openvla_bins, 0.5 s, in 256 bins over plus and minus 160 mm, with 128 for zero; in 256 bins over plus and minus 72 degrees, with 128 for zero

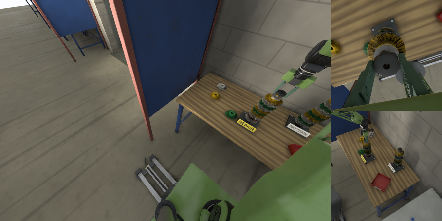R 692 -101 669, 0 60 80, 61 64 -47, 46. Base. Camera 801, 0 -59 -81

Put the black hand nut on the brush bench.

128 127 126 128 127 126 84 128 128 128
